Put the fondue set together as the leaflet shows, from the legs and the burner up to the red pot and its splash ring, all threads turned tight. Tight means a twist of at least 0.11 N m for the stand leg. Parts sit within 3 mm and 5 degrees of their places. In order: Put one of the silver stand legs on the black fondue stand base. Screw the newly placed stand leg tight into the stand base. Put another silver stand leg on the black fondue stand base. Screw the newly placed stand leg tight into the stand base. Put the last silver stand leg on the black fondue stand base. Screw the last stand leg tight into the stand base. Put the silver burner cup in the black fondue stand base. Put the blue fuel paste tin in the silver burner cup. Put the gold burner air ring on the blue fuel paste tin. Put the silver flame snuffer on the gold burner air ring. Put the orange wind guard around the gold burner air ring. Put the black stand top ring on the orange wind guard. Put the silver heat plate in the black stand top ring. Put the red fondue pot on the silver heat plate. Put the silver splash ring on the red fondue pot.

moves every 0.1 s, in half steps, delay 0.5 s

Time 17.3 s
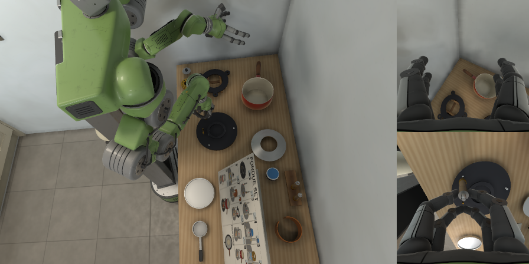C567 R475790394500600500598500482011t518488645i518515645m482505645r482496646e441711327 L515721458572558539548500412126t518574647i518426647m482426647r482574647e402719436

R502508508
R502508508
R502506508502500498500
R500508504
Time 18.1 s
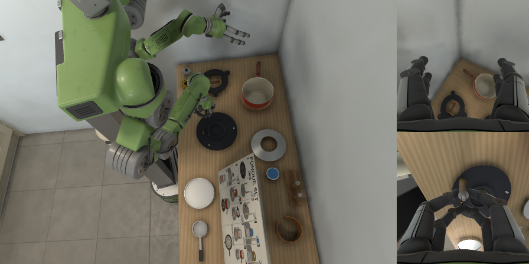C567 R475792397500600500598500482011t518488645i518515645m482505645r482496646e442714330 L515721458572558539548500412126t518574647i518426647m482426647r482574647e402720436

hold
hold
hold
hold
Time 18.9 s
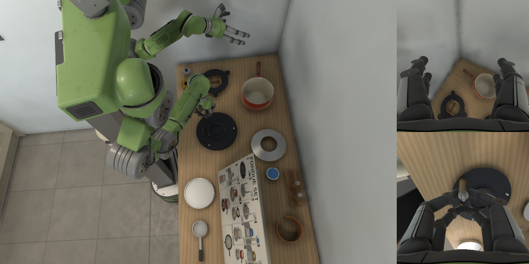C567 R476793398500600501598500482011t518488645i518515645m482505645r482496646e443715330 L515721458572558539548500412126t518574647i518426647m482426647r482574647e402720436

R498504496
R500506500500500500500
R498508500
R498510498
R498508498
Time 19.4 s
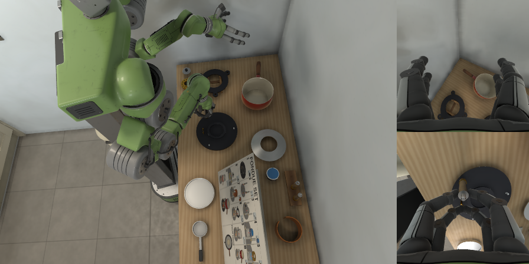C567 R475793397500600500598500482011t518488645i518515645m482505645r482496646e442714329 L515721458572558539548500412126t518574647i518426647m482426647r482574647e402720436

R500506500
hold
R500498498
hold
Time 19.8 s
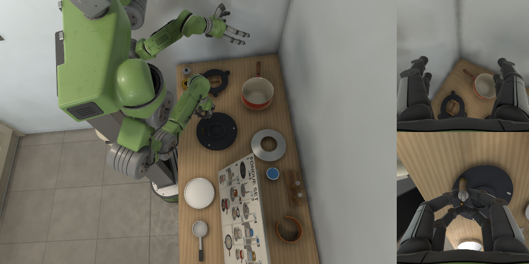C567 R475794396500600500598500482011t518488645i518515645m482505645r482496646e442715329 L515721458572558539548500412126t518574647i518426647m482426647r482574647e402720436

hold
hold
hold
hold
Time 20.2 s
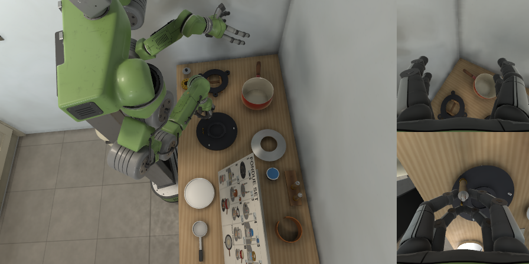C567 R475795397500600500598500482011t518488645i518515645m482505645r482496646e442716329 L515721458572558539548500412126t518574647i518426647m482426647r482574647e402720436

R492500502500548500500
R484500506500598500500
R484500510500618500500
R488500512500618500500
R492500514500618500500
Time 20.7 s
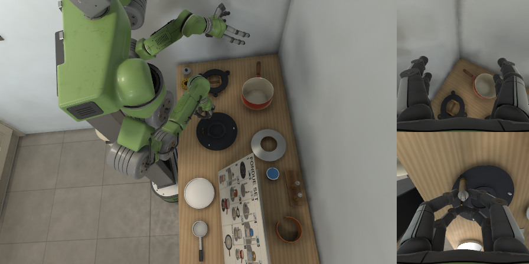C567 R475795396500600500598500482011t519488645i518515645m482505645r482496646e442716329 L515721458572558539548500412126t518574647i518426647m482426647r482574647e402720436

R496500516500620500500
R500500516500620500500
R504500514500620500500
R508500512500620500500
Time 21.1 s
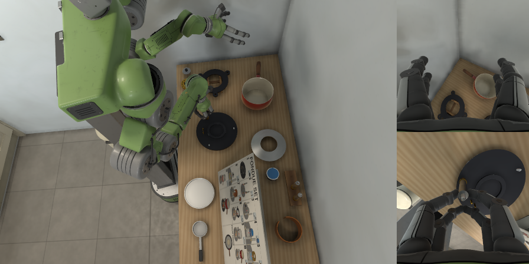C567 R473795398500600500573500431011t518488645i518515645m482505645r482496646e443718329 L515721458572558539548500412126t518574647i518426647m482426647r482574647e402720436

R512500510500620500500
R514500508500618500500
R516500504500618500500
R518500500500620500500
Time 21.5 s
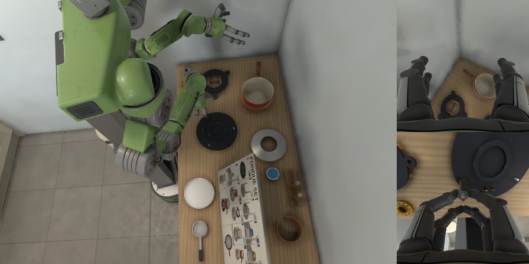C567 R471795402500600500493500400011t518488645i518514645m482505645r482496646e444722331 L515721458572558539548500412126t518574647i518426647m482426647r482574647e402720436

R518500494500620500500
R518500490500620500500
R516500486500620500500
R512500484498620500500
